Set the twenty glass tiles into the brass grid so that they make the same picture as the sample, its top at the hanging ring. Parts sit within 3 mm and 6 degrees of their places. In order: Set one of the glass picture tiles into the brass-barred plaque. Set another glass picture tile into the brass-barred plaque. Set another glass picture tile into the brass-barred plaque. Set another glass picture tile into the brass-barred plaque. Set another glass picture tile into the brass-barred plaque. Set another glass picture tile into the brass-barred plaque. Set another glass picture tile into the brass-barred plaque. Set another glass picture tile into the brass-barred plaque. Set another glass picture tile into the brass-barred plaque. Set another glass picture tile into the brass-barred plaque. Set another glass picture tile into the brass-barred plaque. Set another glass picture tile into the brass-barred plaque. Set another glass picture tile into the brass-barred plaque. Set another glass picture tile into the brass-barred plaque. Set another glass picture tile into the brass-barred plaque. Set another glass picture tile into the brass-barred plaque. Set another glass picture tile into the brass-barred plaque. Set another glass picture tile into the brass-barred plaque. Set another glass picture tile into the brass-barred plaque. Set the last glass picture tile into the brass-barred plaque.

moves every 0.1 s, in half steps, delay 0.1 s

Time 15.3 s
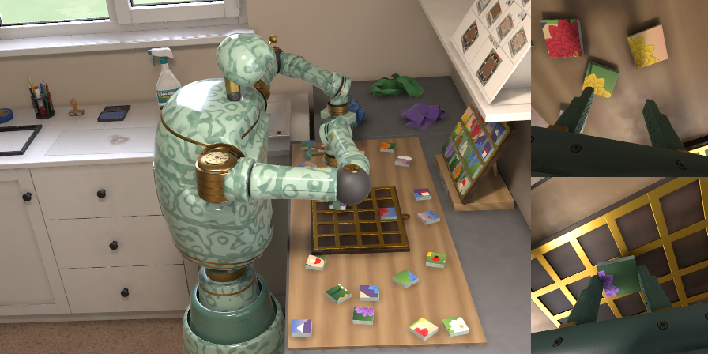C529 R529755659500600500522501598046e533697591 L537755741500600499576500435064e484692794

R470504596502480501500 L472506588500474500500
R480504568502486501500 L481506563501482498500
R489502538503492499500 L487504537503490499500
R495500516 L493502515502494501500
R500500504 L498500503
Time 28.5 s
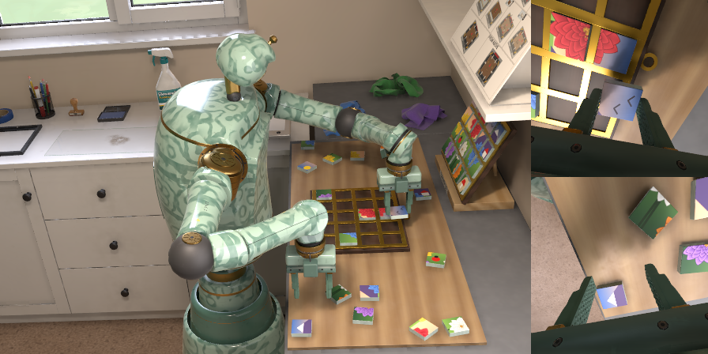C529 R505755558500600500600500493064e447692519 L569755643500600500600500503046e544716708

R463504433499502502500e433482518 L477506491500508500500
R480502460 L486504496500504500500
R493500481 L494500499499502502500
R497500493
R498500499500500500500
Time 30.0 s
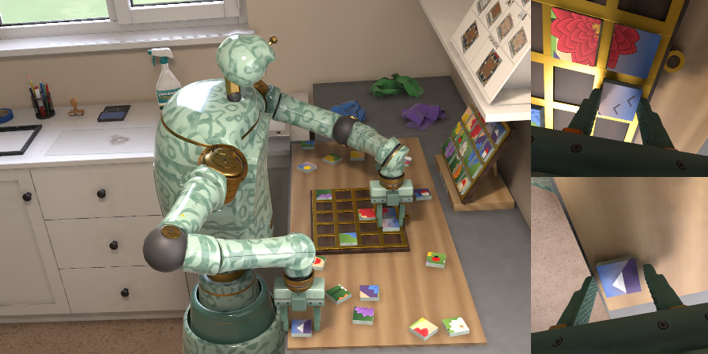C529 R499766547500600500600500492046e435688522 L565763641500600500600500497046e542722708

hold
hold
hold
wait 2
R500484500 L498484499
R502468501500502500500 L500468500
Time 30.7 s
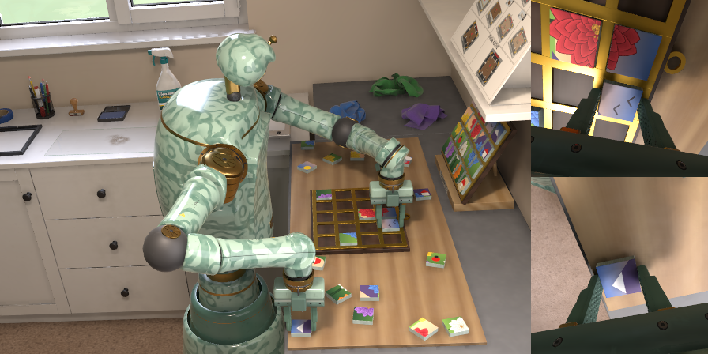C529 R499766546500600500600500492046e435688522 L565764641500600500600500497049e541724707

R506458509500510500500 L502458504
R516456519500520500500 L505458508500500500515
R531460537500540500500 L511472516
R544470555498560499500 L518490525500498500500
R556482569498576499500 L524498533
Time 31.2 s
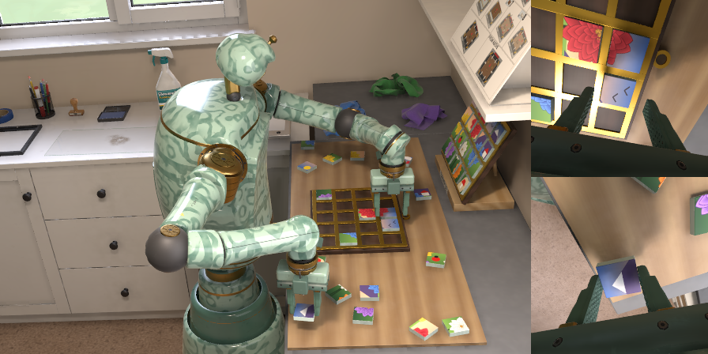C529 R502757549500600500598500480046e438688521 L565755642500600500600500497064e544717709

R564494576499586497500 L529500541500498500500
R565500579499590497500 L530500544
R565500579501590498500e619530511 L530500544500498500500e499508529
R564500580501590498500 L531500545
R566498580499590497500 L531498545501496498500
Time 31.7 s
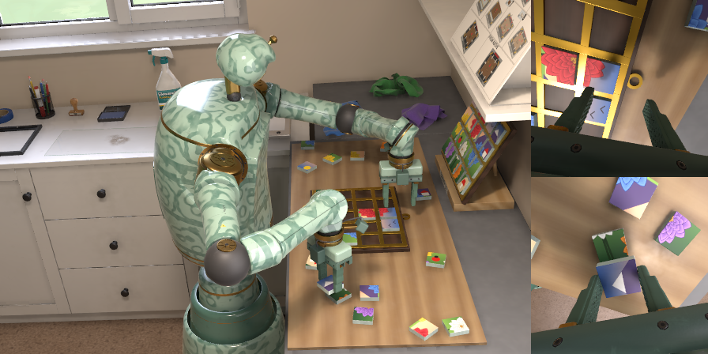C529 R519754571500600500550500413046e468698520 L573755653500600500600500499064e544717717

R564500580499590497500 L531498545
R564500580501592498500 L531500545500498500500
R562500579501590498500 L530500544500498500500
R562498579500590500500 L531500542
R565498579498590499500 L532500543501498498500
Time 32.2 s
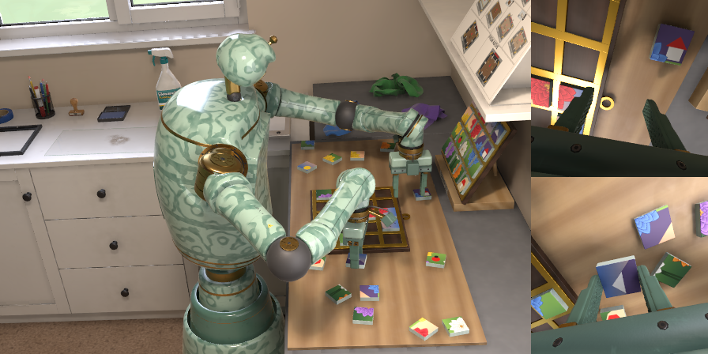C529 R537754593500600500467500406046e497707533 L582755666500600500600500501064e544717724

R565500579499590497500 L531500545501496498500
R562502579499590497500e567512575 L530500544e495506516
R561502577499588497500e562496575 L528502543500498500500
R556502569499580497500e552490569 L527506540
R548504559501570498500e539494559 L524508533500498500500
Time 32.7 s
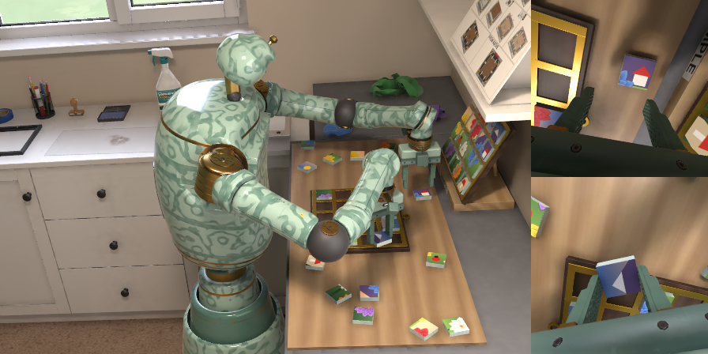C529 R553754613499600499410499456046e518711554 L590755676500600500600500503064e543718729

R535504542501548498500e525494541 L515506521
R522502522499528497500e514490523 L509504512
R509500508499514497500e505492508
L499498502
hold
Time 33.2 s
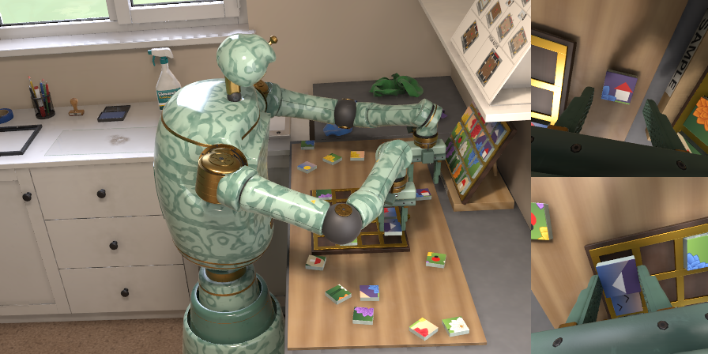C529 R563756626500600499400500502046e524709565 L595757683500600500600500504064e543719730

hold
hold
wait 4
R498510499 L498518499
R500520500 L497536498
R500526500 L497542498501502498500
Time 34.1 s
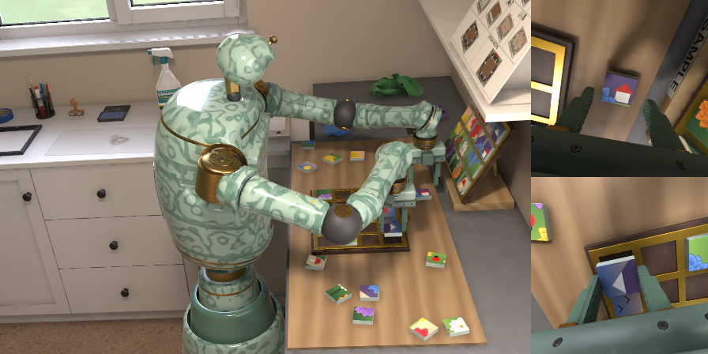C529 R563757626500600500400500503046e524709564 L594759683500600500600500504064e542719730

R498524499 L497538501
R498518499 L497526501
R500512500 L500512500500500500480
L500504500
R498504499500500500503
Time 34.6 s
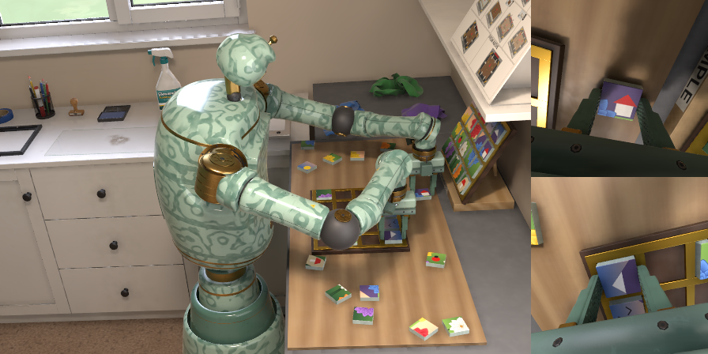C529 R563762626500600500400500503046e523713565 L594767683500600501600500504047e540724729

hold
hold
hold
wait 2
R499482502 L497484501
R500466500 L497468498
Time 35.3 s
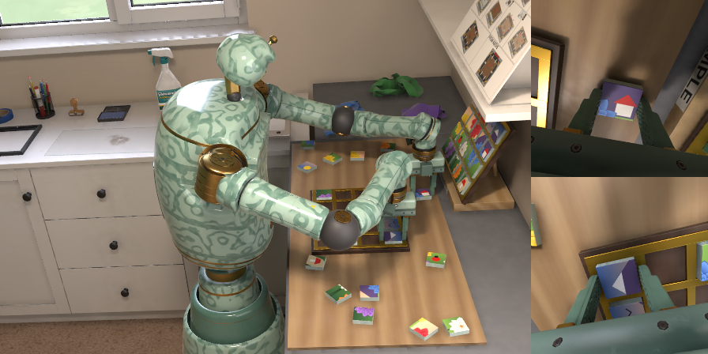C529 R563763625500600500400500503049e523713565 L594766683500600501600500504046e540724729

R500460493500496500500 L494456491498508499500
R503462479500488500515 L482456480500518500500
R510476452500472500500 L467458461500532500500
R518490424500456500500 L451468442500548500500
R525498393501438503500 L439482426500560500500
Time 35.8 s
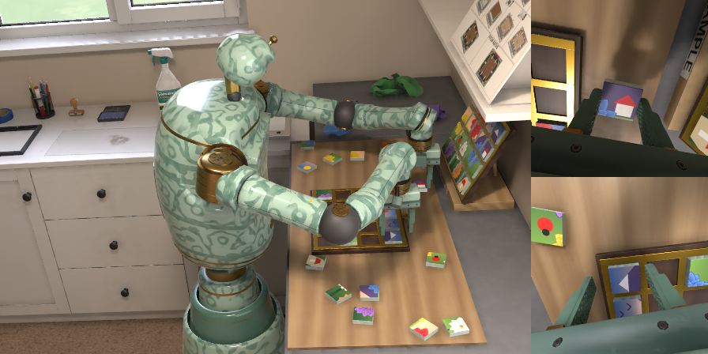C529 R565754618500600499401500487064e523706561 L589756677501600500599499485046e542720729

R530500373501426503500 L432492419500568500500e498514457
R532500365500422500500 L430498415500570500500e500512453
R531498364500420500500 L430498415500570500500e503500453
R531498364500418500500 L429498417499570502500
R532498365500418500500 L430496415497572501500e496500441
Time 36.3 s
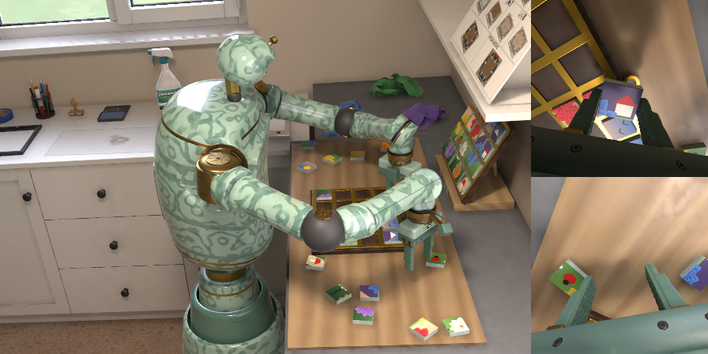C529 R574754583500600500433500426064e513699545 L571755654501600501569500428046e543721718

R532500365500420500500 L430500415498570499500e493500438
R531500367500420500500 L430502418498568499500
R528502379500428500500 L437504427500562500500
R524504398500438500500 L447504437500554500500e488500446
R517504429498454499500 L461504456497538501500e491496464
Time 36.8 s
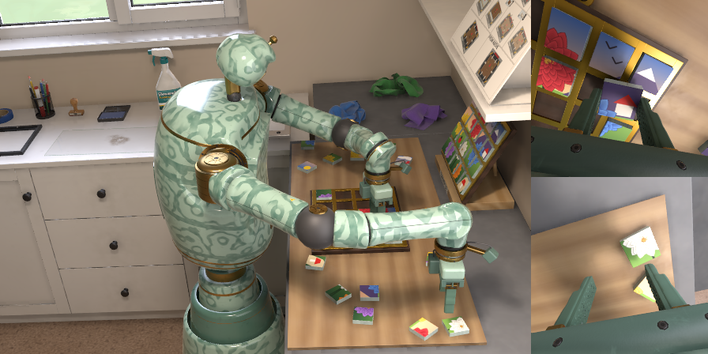C529 R583755548500600501498501400064e511694542 L553755632500600500513500401046e541722701

R511502458498472499500 L478502475497522501500e492502479
R505500484 L488500488500510500500
R499500497497496501500 L497500498500502500500
R500500500
R499498502500500500500
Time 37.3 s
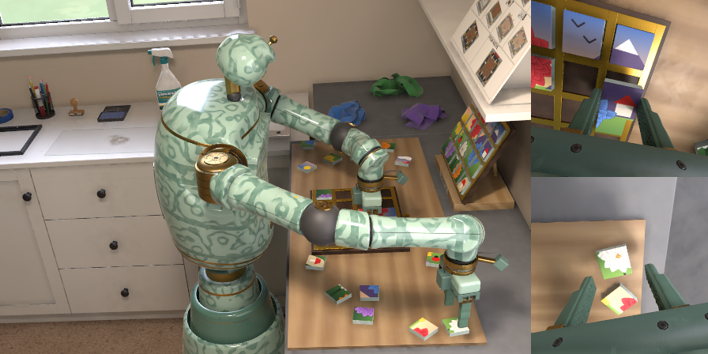C529 R585756539500600500517500401064e513695545 L549756626500600500497500400046e539721695

R499498502
R499502502 L498500499
R503518507 L500510500
R507532511 L500522500500502500500
R505540510500498500500 L500526500
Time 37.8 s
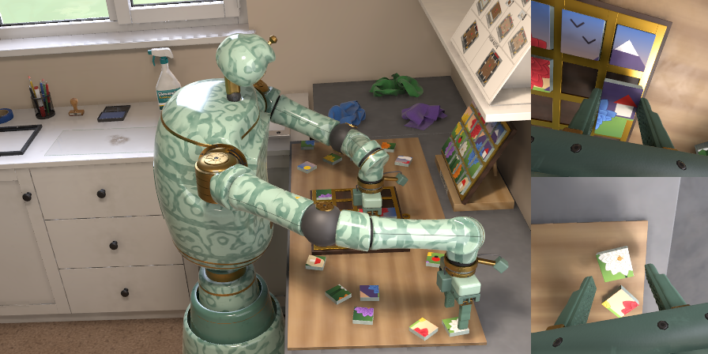C529 R586758540500600500517500401064e514695546 L549758626500600500497500400046e539722695

R501538505 L498526499
R499526502 L497520501498500499500
R499512502500500500480 L499512502
L500506500
L500504500500500500503
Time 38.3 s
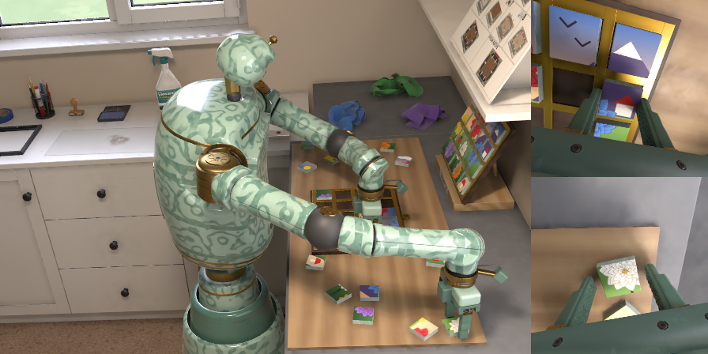C529 R587766541499600500518500402051e515700548 L549764626500600499496499400046e536727695

hold
hold
hold
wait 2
R500484500 L499484502
R499468502 L499468502
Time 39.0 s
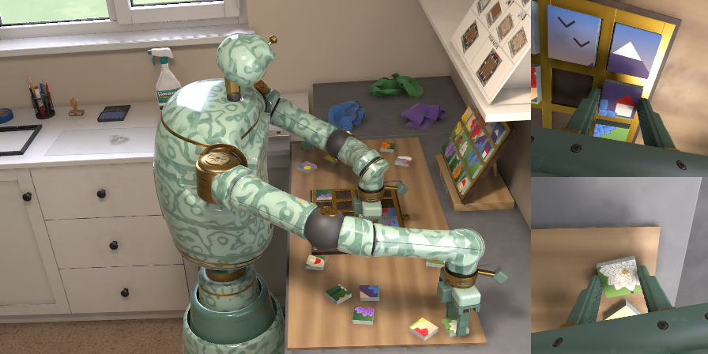C529 R587766541499600500518500402046e515700548 L549764626500600499496499400049e536728695

R493456515500490500500 L496460507500498500500
R489454530500478500500 L495458520500496500515
R482460557500458500500 L494470545500492500500
R476468586500438500500 L490486571502486501500e520492568
R467480609502422501500 L488496598502482501500e516500594
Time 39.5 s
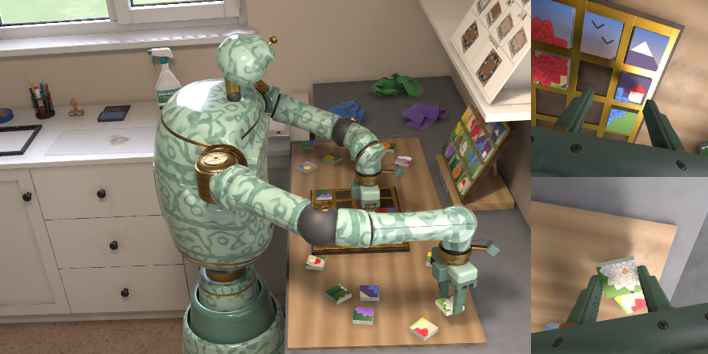C529 R584755551500600500541500409046e512694544 L548755633501600499501499400064e541720700

R462492622502412501500 L486500616502478501500
R460498628502406501500 L483500625501476503500
R459500630502406501500 L482500627501476503500
R459500630502406501500 L482500627502476501500e477494627
R460498628501406503500 L482500627502476501500e465496624
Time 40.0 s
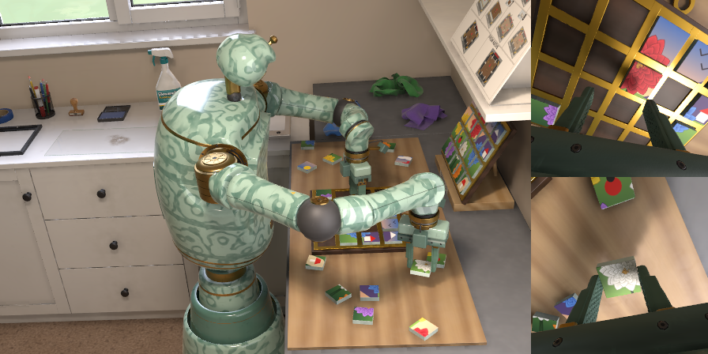C529 R572754584501600499595499470046e512690543 L544755665500600499522499403064e542719732

R460498628501406503500 L482500627502476501500e452492623
R461498631502406501500 L484500628502476501500e437488623
R460498628502408501500 L484500628502476501500e425484621
R459500627502408501500 L482502627502476501500e410482614
R460500628502408501500 L483504625502476501500
